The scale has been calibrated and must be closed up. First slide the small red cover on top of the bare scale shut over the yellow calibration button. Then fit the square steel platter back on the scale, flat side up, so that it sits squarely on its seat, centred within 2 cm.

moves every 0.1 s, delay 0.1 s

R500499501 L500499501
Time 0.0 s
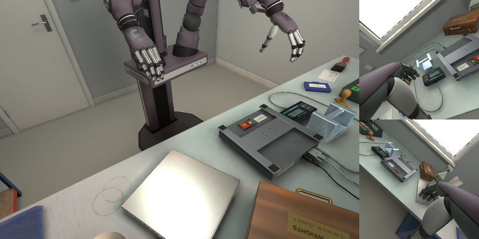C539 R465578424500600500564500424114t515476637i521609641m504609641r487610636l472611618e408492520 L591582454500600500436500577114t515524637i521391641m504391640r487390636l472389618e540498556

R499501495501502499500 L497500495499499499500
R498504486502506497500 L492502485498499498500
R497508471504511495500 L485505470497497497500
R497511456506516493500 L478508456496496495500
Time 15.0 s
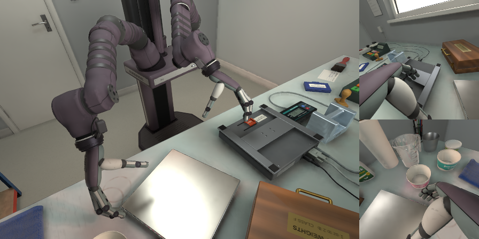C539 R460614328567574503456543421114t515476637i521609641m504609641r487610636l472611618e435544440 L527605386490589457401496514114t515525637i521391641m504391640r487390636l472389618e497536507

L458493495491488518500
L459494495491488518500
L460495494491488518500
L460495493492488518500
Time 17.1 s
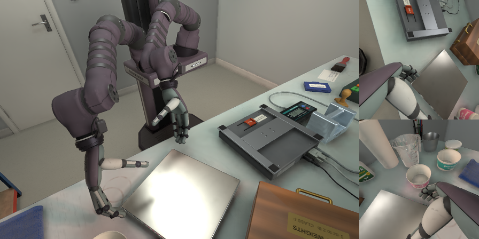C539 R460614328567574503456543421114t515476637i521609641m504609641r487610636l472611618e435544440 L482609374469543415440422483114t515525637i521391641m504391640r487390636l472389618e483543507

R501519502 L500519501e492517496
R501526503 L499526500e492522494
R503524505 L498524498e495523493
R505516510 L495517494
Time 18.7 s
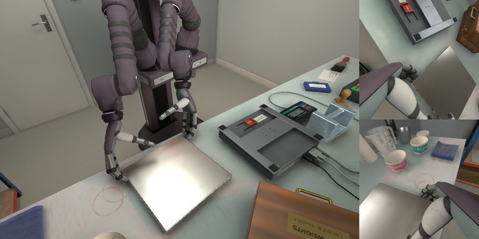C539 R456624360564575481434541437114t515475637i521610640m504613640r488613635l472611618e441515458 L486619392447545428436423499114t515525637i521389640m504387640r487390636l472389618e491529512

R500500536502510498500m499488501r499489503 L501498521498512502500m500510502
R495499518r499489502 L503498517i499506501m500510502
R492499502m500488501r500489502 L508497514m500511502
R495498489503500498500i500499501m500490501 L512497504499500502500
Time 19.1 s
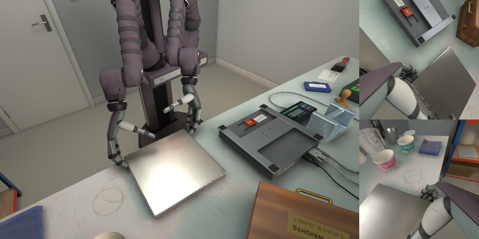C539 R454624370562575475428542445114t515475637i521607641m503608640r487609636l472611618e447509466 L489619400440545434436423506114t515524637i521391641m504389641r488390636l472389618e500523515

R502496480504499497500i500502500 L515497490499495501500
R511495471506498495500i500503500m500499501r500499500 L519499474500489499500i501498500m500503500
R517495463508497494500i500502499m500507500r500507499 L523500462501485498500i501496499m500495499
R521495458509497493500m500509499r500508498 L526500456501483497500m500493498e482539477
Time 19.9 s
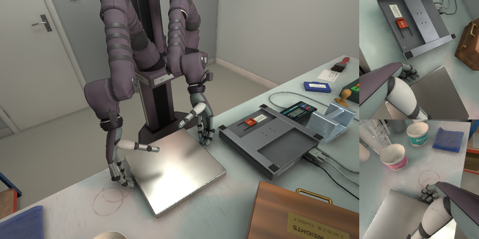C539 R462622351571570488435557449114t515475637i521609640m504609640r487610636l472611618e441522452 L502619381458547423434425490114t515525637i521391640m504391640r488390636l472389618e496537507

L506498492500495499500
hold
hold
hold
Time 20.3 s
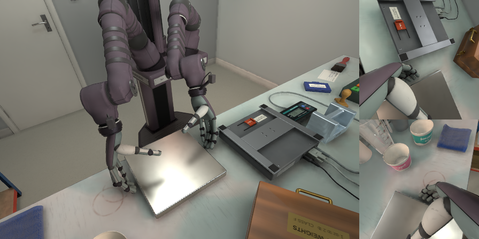C539 R464621346573568491438561450114t515475637i521609640m504609640r487610636l472611618e440527449 L506619375465548420435426484114t515525637i521391640m504391640r488390636l472389618e495544504

hold
R505500505 L496500499
R510500509 L491501497
R512500510 L489501495
R510499508 L491499496
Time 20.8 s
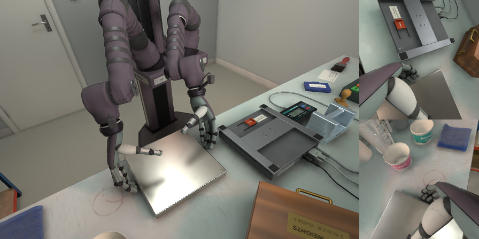C539 R465622347573567491438561450114t515475637i521609640m504609640r487610636l472611618e440526449 L505620375465549420434426484114t515525637i521391640m504391640r488390636l472389618e495545503

R508499506 L493499497
R508499506m500499501 L493499497m500501501
R508500506m500497501 L493500497
R509500506501499499500r500495502 L492500497r499503501
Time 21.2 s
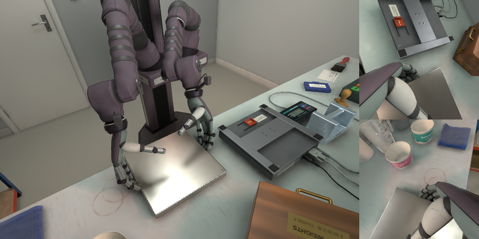C539 R467622348573568490437559450114t515475637i521610640m504613640r488614635l472611618e442525450 L503619374466550420434427483114t515524637i521391640m504388639r488388635l472389618e494547503

Rm500494501 L492500497m499504502
R509500506m500493502r499493502 L492500497m499505502r498505502
Ri500497501m500491502r499491502 Lm499507502r498506502
Rm499490502r499490502 Lm499508502r498507502
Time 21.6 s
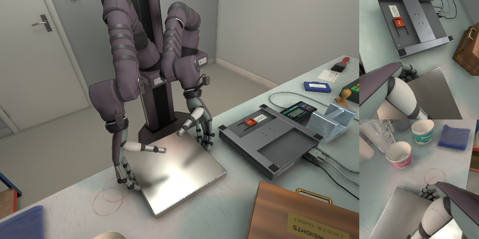C539 R467622349572569490437559449114t515475637i521611640m505615640r488615635l472611618e442524451 L502619373467551420433428482114t515524637i521390640m505386640r489386635l472389618e493548502

Rm499489502r499489502 Lm499509502r498508502
Ri499496502m499488502r499489502 Lm499510502
Ri499496502m499488502r499488503 Lm498510502r497509503
Ri499495501m499487501r499488503 Lm498511502
R510497505m499487502r499487503 L492497498r497509503
R510492505m499486502 L492492498m499511502r497509502
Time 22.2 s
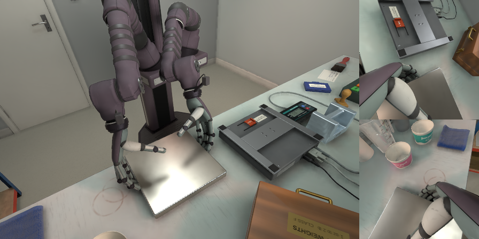C539 R467622349572569490437558449114t515475637i521610641m504613640r488613635l472611618e443524451 L503620373467551421432429482114t515524637i521390640m504388640r488388635l472389618e493549502

R510483505r499487502 L492483498m499512502r498510502
R510473505m499486501r499487502 L492471498
R511462506m500486501r499486502 L493458497m500514501
R514453507m500486501 L495448498r499512503
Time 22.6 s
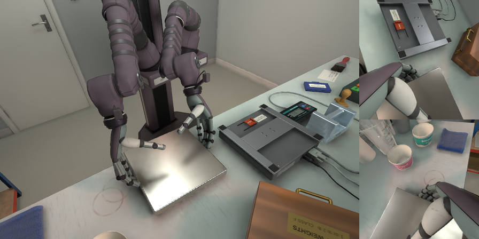C539 R467618349572569490437558449114t515475637i521609641m504611640r487612636l472611618e442522452 L503617373467552421432429481114t515524637i521390640m503387640r487387635l472389618e493547503

R527452510r500487502 L507447502m500515501r499513503
R545458516501500496500m500486501 L525452508496501502500m500516501
R563471522501499495500 L543466514r500514502
R575484526r500486502 L555479517496501501500m500516501
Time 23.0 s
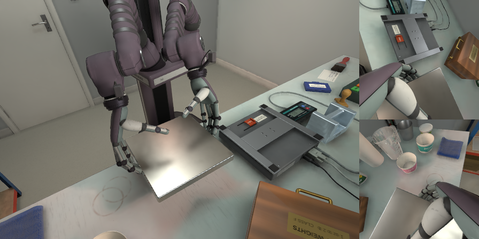C539 R473602350572569489437558449114t515475637i521608641m504610640r487611635l472611618e443516457 L509600375468551421432429482114t515524637i521390640m503388640r487387636l472389618e496539506

R580494527501499495500i500499500 L560488518m500516502r500514502
R581499528501500495500r500486503 L561493518496501501500m500516502
R582500528501500495500m500486502 L561494519m500516502
R581500529501500495500i500500501 L561494519495501501500m500517502r500513502
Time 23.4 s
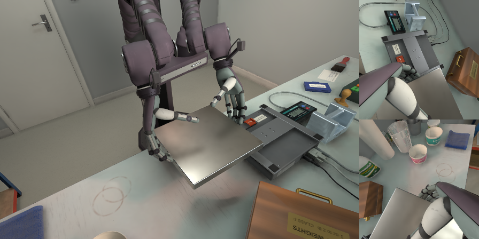C539 R496600356573567489438559448114t515475637i521608641m504610640r487611636l472611618e452513462 L532598382469551420430430482114t515524637i521390640m504389640r487389636l472389618e506530509

R582499529501499494500 L561494519496501501500
R582499529 L561495518496501501500r500513503
R582499529501499494500m500485501r500486502 L560496518496501501500
R582500529500500495500i501500499 L560497518496501501500
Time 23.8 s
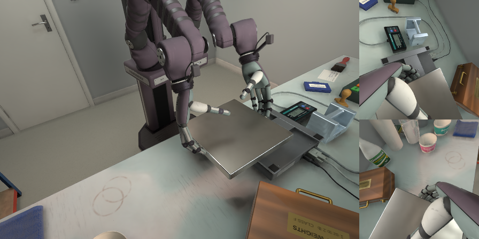C539 R519600363575565489440560448114t515475637i521609641m504610641r488611636l472611618e464514466 L556597388470551419429432483114t515524637i521390640m504390640r488390636l472389618e518526513

R578502528500500495500 L556498517496501501500
R570503526 L549499514
R558503522501499495500r499485502 L537500510496501502500m500516501
R545502518i499501500 L524500506r499512502e527506506
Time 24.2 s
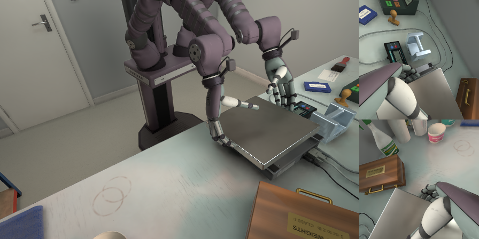C539 R541601369576564487440561447114t515475637i522609640m504610640r488611636l472611618e476517470 L577598395471551419427433484114t515524637i521390640m504390640r488390636l472389618e530525515

R533501515m499485501 L512500502
hold
Lm499516501
Rr500486502 L490497495497502503500r499512501
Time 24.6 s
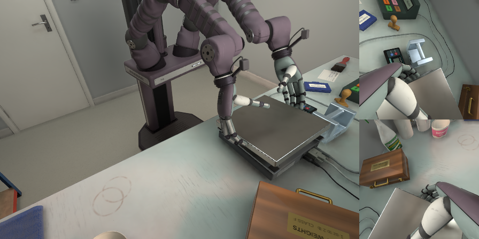C539 R548602371577563488441561447114t515475637i521610640m504609640r487610636l472611618e481520472 L585598397471551419427433484114t515525637i521390640m504391640r488390636l472389618e537526517

L489497495
hold
Lr499511502
R511498507 L488498495497501503500r499510502
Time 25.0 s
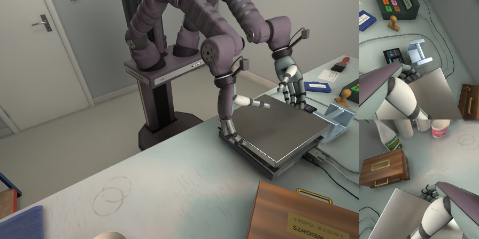C539 R549602371577563488441561447114t515475637i521610640m504609640r487610636l472611618e482520472 L585598397471551419427434485114t515525637i521390640m504391640r487391636l472389618e537526517

R510505507501499496500 L487505495496501502500
R509512506500499495500 L486512495496500502500m499515502
R511513508m500486502 L489513496496500502500
R515509509 L492509497r500510502
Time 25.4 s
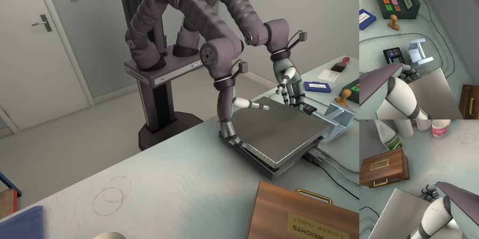C539 R548604371577562487442561447114t515475637i521610640m504609640r487610636l472611618e482520471 L585600397472550418426434485114t515525637i521390640m504391640r487391636l472389618e536526517

R517504511500499498500 L495508498495501505500r500510502
R516502510499499500500e509505502 L495509497494502507500
R516501508499499501500e508506501 L495509495m500515501r500509502
R516502505 L495507492496501506500
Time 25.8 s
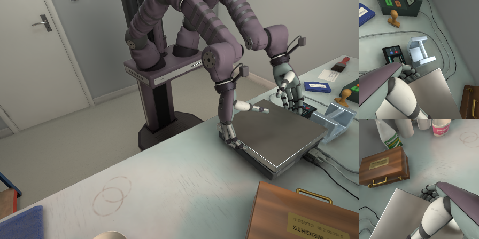C539 R549608372576563486441559445114t515475637i521610640m504610641r488610636l472611618e484521472 L586605398471548417428432486114t515525637i521390640m503390641r487391636l472389618e538527516

R515504503503499500500m500485501 L493505490499501506500
R514506502505499500500 L493505490501501507500
R513507503506499500500 L492505490502501507500
R513507504506499499500m500486501 L492506491502501506500m500516501
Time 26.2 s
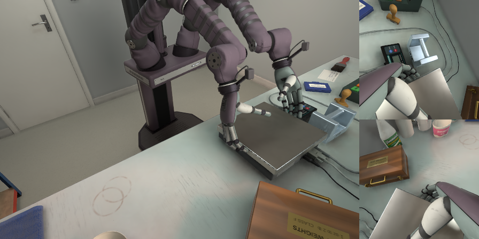C539 R551610370573567487438558446114t515475637i521610640m504609641r487610636l472611618e486524471 L587608397470548418430430485114t515525637i521390640m504390641r487390636l472389618e541531515

R512506505505499498500 L491505493501501505500
R511505506 L490503494
R511501507 Lr500509501
R511501508502499497500r500487503 Lm500515501
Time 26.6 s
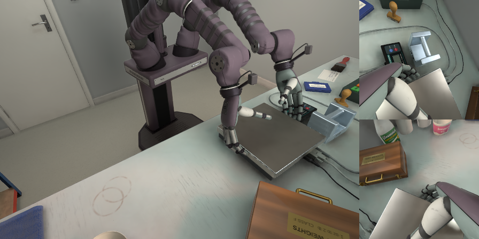C539 R551612370572569490437558448114t515475637i521610640m504609640r487609636l472611618e486527468 L587610396469551420432429482114t515525637i521390640m504391641r488391636l472389618e542534514

Lr499508501
hold
Lm499514501r499507502
Rm499487501r499488502
R508500505m499488501 L492498496r499506502
R503500502 L497498500m499513501
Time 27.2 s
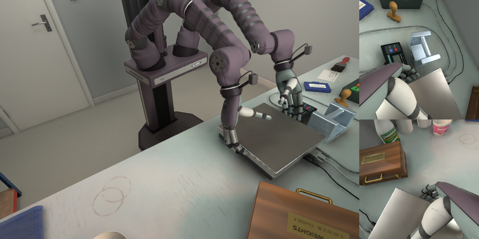C539 R551612370571569490437558448114t515475637i521610640m504609640r488609636l472611618e486527468 L587610396469551420432429482114t515525637i521390640m505391640r488391636l472389618e542534514

R499498499 L502496503
R495495497r500490502 L506493506
R494484498m500492501 L506483507498501503500r499504500
R494469501m500495500r500496501 L503469508m499506501r499501500
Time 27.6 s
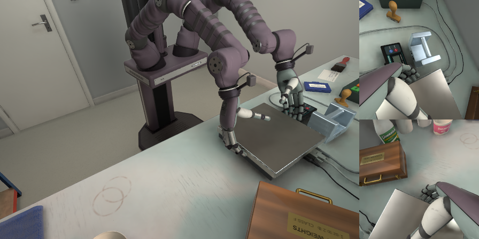C539 R549613369572568491438559449114t515475637i521610640m503603641r487604637l472611618e485527467 L588610397468550419433428483114t515525637i521390640m504397641r487394637l472389618e544534515

R494455506m500499500r500499500 L499456510m499502501r500496499
R492447512m500505500r500501500 L495447514m500493500r501494499
R489446517m500509499r500508498 L490446519m501489499r501495499
R486448523m500509499r500508498 L486448524
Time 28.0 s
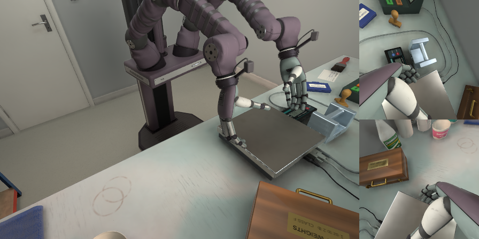C539 R548600370574567491439561449114t515475637i521610640m504601641r487601638l472611618e480521469 L589598399466548419434427484114t515525637i521390640m503401642r487393637l472389618e544527519

R485456525r500507498 L485457526m500494499
R486468525 L485468524
R489481519 L489481519
R494491511 L494491511
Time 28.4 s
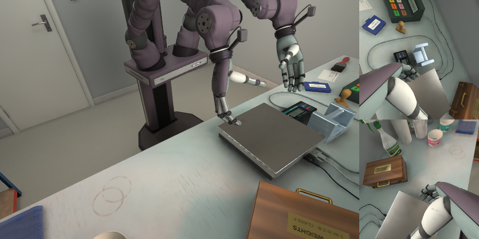C539 R543585378574567491439561449114t515475637i521610640m503609640r487610636l472611618e474510477 L584583407466548419434427484114t515525637i521390640m504391641r488390636l472389618e541515528

hold
R499498502
hold
hold
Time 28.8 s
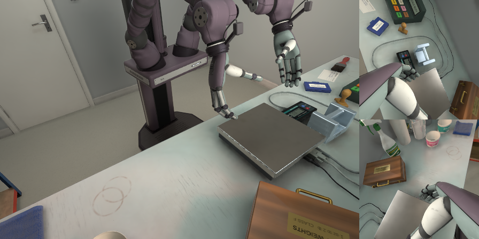C539 R542583380574567491439561449114t515475637i521610640m503609640r487610636l472611618e472508479 L583581410466548419434427484114t515525637i521390640m504390641r488390636l472389618e540513531

hold
hold
hold
L499499500
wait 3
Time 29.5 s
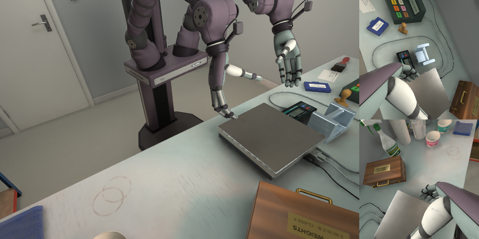C539 R542583380574567492439561449114t515475637i521610640m503609640r487610636l472611618e472508479 L583581410466548419434427484114t515525637i521390640m504390641r488390636l472389618e540513530

hold
hold
hold
hold
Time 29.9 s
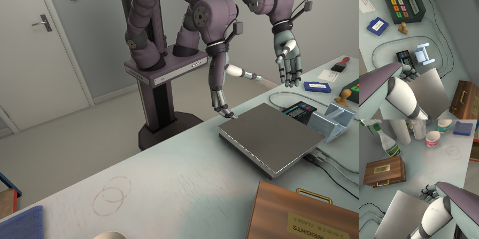C539 R542583380574567492439561449114t515475637i521610640m503609640r487610636l472611618e472508479 L583581409466548419434427484114t515525637i521390640m504390641r488390636l472389618e539513530

hold
hold
hold
hold
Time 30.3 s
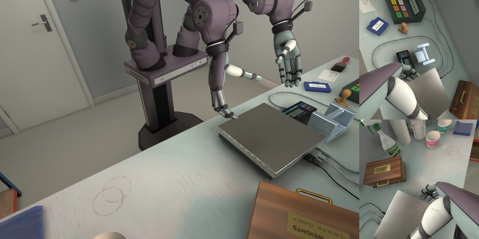C539 R542583380574567492439561449114t515475637i521610640m503609640r487610636l472611618e472508479 L583581409466548419434427484114t515525637i521390640m504390641r488390636l472389618e539513530

done
